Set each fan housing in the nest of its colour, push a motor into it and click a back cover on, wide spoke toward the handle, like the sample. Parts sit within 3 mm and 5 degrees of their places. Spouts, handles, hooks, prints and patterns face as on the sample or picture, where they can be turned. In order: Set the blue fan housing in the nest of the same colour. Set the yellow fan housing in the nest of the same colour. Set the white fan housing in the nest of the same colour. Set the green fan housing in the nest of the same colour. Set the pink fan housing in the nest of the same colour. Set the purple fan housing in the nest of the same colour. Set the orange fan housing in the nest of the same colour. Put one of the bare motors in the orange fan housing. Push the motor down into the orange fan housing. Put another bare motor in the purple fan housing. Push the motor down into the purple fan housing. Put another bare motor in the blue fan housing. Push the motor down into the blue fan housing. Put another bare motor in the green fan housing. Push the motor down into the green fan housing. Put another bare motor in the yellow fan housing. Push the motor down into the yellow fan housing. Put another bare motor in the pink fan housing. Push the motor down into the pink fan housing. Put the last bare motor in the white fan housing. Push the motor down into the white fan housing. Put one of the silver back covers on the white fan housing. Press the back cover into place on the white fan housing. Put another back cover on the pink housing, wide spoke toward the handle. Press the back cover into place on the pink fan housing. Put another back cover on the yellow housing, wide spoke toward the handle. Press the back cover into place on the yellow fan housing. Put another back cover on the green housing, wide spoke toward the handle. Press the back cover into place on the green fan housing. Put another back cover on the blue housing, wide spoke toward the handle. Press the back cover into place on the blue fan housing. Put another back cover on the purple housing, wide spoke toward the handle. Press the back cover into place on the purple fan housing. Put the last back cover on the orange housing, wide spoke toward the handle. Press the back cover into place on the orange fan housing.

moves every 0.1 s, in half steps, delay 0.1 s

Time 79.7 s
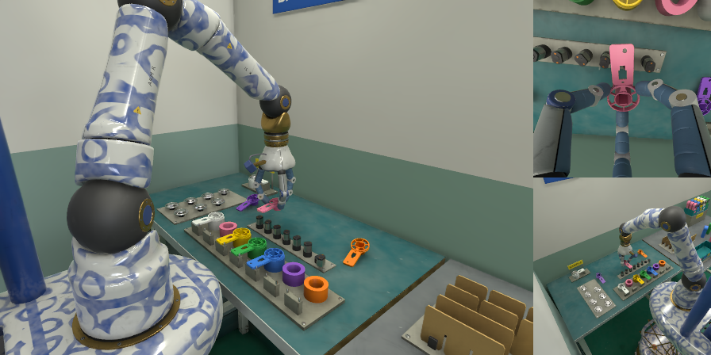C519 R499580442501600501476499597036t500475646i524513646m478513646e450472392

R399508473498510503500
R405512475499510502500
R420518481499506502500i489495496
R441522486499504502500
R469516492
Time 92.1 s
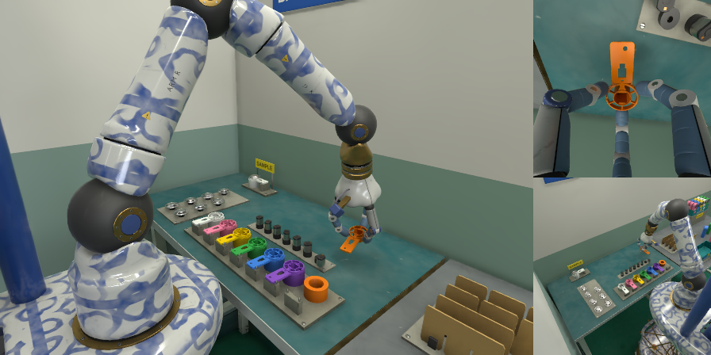C519 R547582409512598516466488593037t500473646i524513646m479512646e473474385

R431490415477514521500e468484489
R427498414484514515500
R426504411490514510500
R428512415494514505500
R442522430498512503500
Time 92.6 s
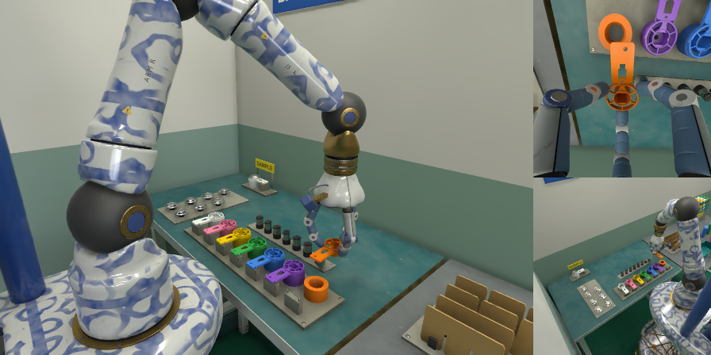C519 R528580386500600502479498598037t500473646i524513646m479512646e463468376

R456526448499508502500
R477518471
hold
hold
hold
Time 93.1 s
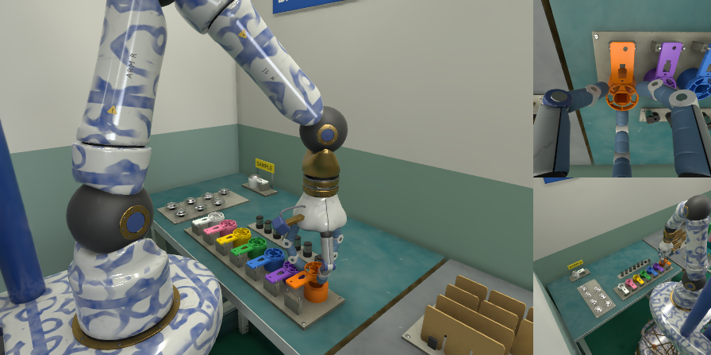C519 R521584377499600501484499599037t500473646i524513646m479512646e461467372

R500512503
R502522504497500500500
R503526502
R502522501
R498516499
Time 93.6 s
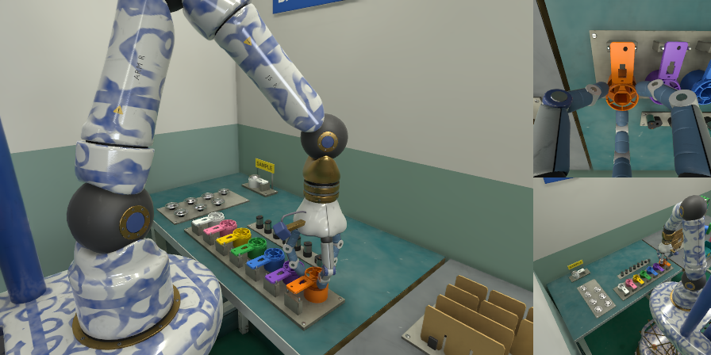C519 R521589378499600500484500599037t500473646i524513646m479512646e465469376

R500512500
hold
hold
hold
R500502500t500504499i494497498m505497498
Rt500499500i499500500m501500500
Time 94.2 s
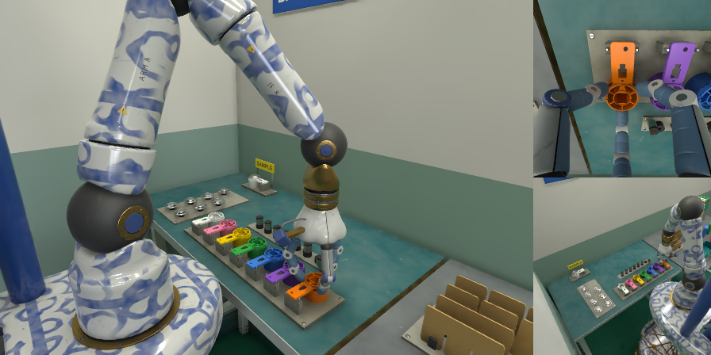C519 R521591378499600500484500599037t500473646i524514646m478512646e466469377

Ri501500500m499500500
Rt500499500i501501500m499501500
R500498500t500498500i502501500m498501500
R500490500t500497500i502502500m497502500
R500476500t500496500i503502500m496503500
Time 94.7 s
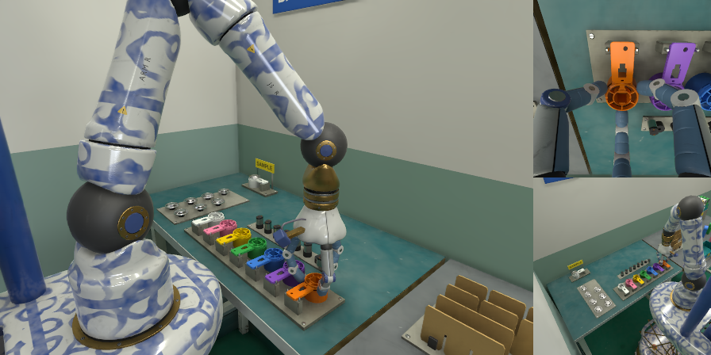C519 R521590378499600500484500599043t500469646i526515646m476513646e465469377

R500468500t500498500m495503500
R500476500t500499500i502501500
Rt500499500m497502500
hold
R500500500
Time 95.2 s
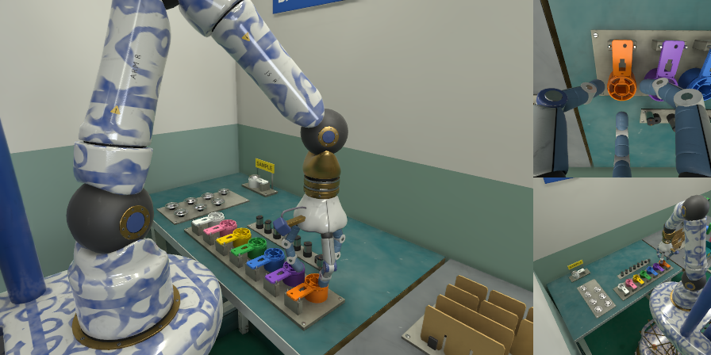C519 R521586378499600500484500599051t500466646i529517647m471517646e463467374

R500500503500502500500t500502500i498499500m502499500
R506496522500510500500t500504500i496498500m504498500e501504518
R513494547500518500500t500504500e502508531
R520498571500528500500t500504500i496498500m504498500e507516548
R524504585502536501500t500500501i499499500m501500500
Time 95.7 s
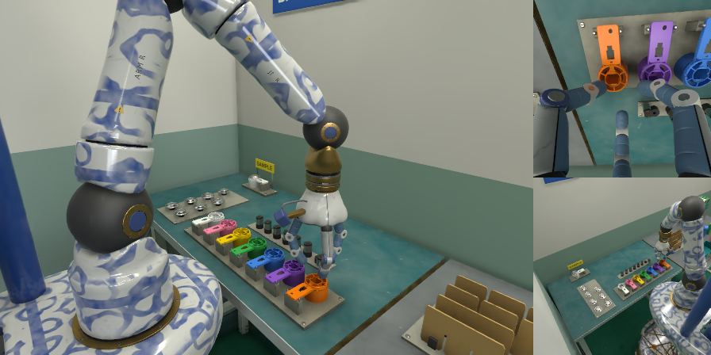C519 R524585386499600500496500600043t500471646i525515647m474515646e463469380

R522512581502532501500t500504499i495497498m505497499
R518516563502526501500t500502500i499499500m501499500
R510512534502514501500i498499500m502499500
Rt500505499i494497499m505497499
R500500500t500501500i499499500m501499500
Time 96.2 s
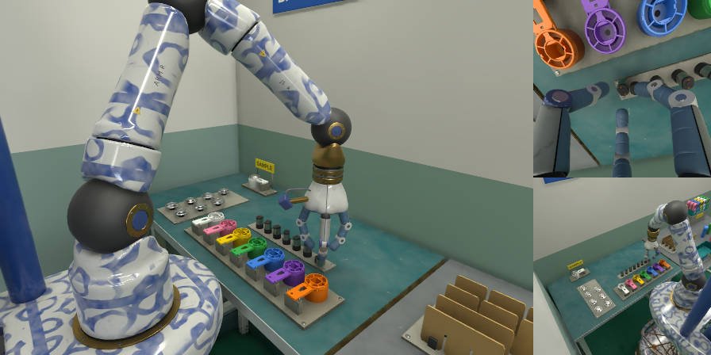C519 R527588400497600500515500599035t500474646i521512646m478513646e466474390

Rt500499501i502501501m499501501
R500502500t500501501i500500501m500500501
R501516498503502500500t500504501i497498501m503498501
R500530497506502499500t500505500
R498526499t500506500i495497500m504497500
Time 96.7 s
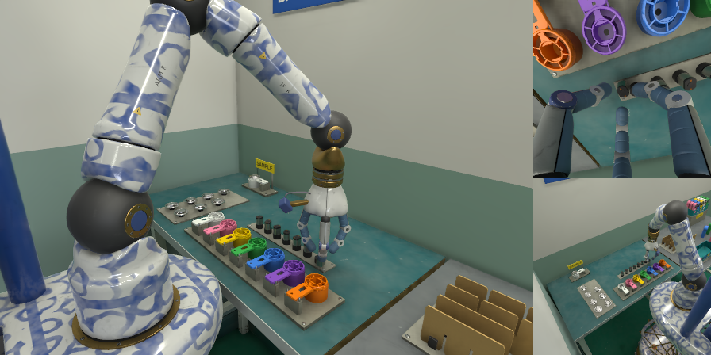C519 R527591400498600502516498599028t500478647i519511647m480511647e468475390

R500514500t500506500i495497500m505497500
Rt500506500i495497500m505497500
Rt500506500i495497500m505497500
Rt500506500i495497500m505497500
Rt500502499i498499499m502499499
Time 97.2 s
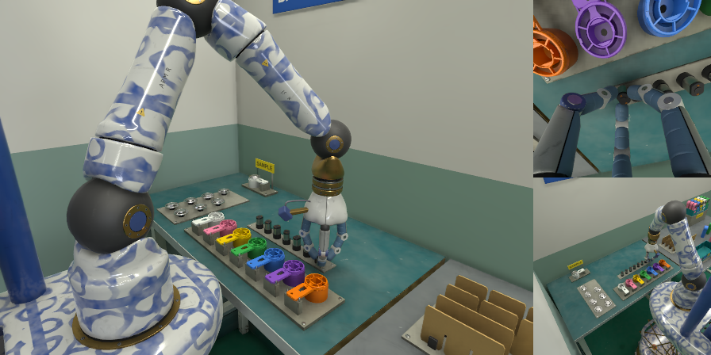C519 R527593400498600503516497599015t500486648i513508648m486508648e469475391

R500498500t500504497i494496496m506497496
R500494500t500507496i490494494m510494494
R498474499
R498454496500506500500
R496448485500532500500m509495496
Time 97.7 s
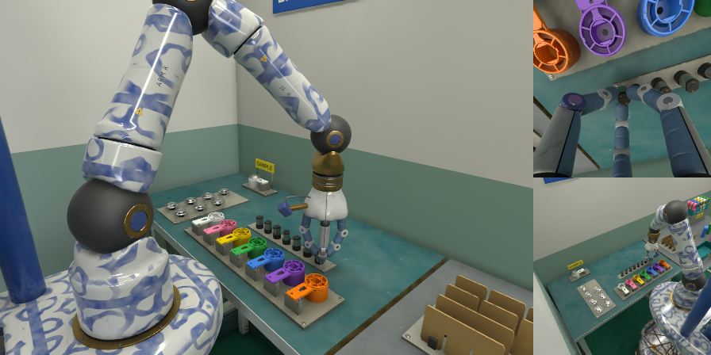C519 R527588399498600503518497598013t500487647i513507647m487507646e466473388

R493458472497562500500e468486486
R489472465496580502500e472490494
R487484463497586500500e477494498
R488490462497586500500
R488494462499586502500
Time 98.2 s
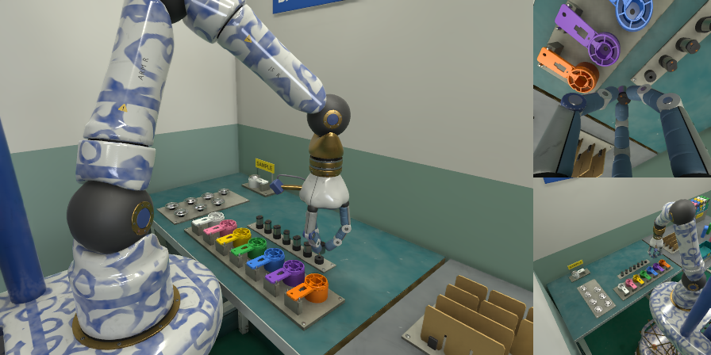C519 R524581391499600502576499565013t500487647i513507647m487507647e459470385

R488496462499588502500
R488498462499588502500
R488502462499586502500e490506520
R490504463500584500500e491510528
R491508468498574499500e495510526
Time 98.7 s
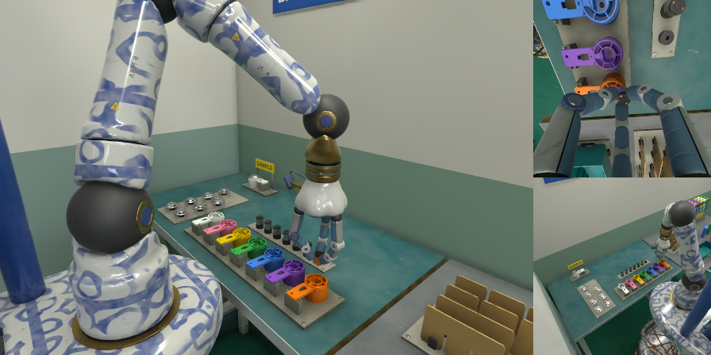C519 R522581381499600502600501492013t500487647i513507647m487507647e457471388

R492510474497558500500e501510523
R496508485499532502500e504508515
R499502494500512500500
R500500500
hold
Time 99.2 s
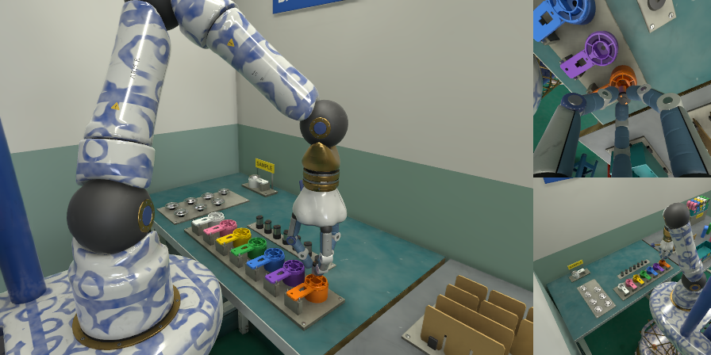C519 R521582377499600501593501464013t500487647i513507647m487507647e457472391

R500502500
R499510502500502497500
R498520503498506496500
R497524500498504496500
R498520499
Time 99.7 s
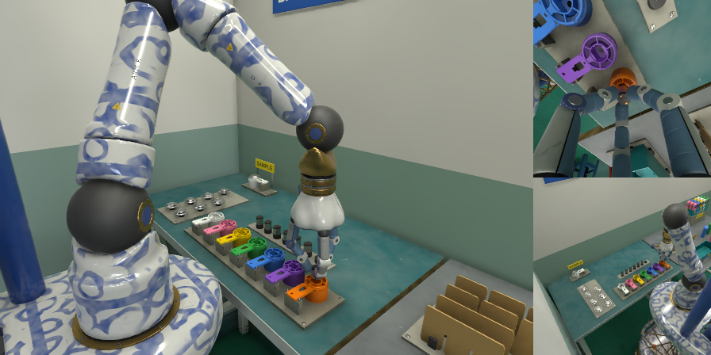C519 R520586378501600500593499462013t500487647i513507647m487507647e457473393

R501514498
R500510500
R500506500
hold
hold
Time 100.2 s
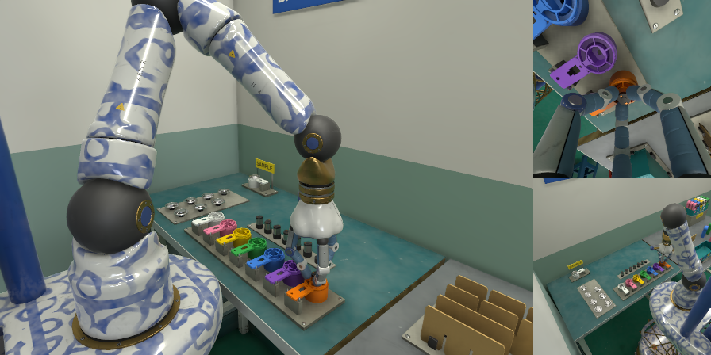C519 R520588377502600500593499462013t500487647i513507647m487507647e459474393

R500502500t500504499i495497498m505498498
Rt500501500i499500500m501500500
Rt500499500i501500500m499500500
R500500500t500498500i501501500m498500500
R500498500t500497500i502501500m498501500
R498494499t500497500i502501500m498501500
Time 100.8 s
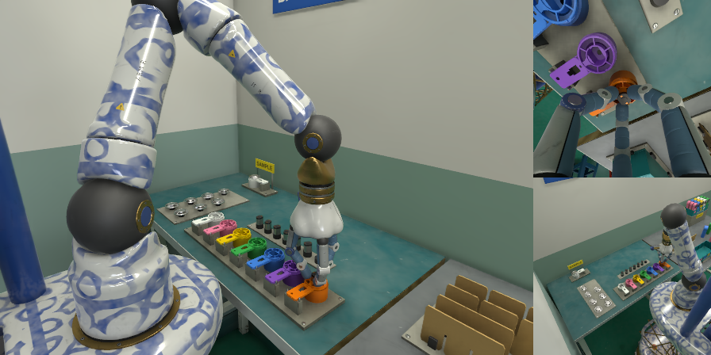C519 R520588377502600500593499462017t500485647i514508647m485508647e459474393

R490492490499500502500t500491500i507504500m493504500
R480494483500500503500t500490500i508505500m492505500
R479500482502500504500t500492500
R480506483
R488516489
